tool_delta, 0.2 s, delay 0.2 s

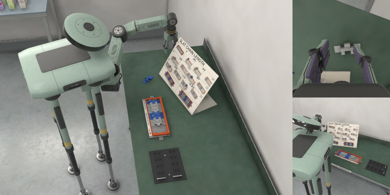R 162 1400 1792, -1 100 -1, 91 2 42, 56. Base. Camera 2349, 0 73 68, 100 1 0

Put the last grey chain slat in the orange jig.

R476520519498500486500 B500500500
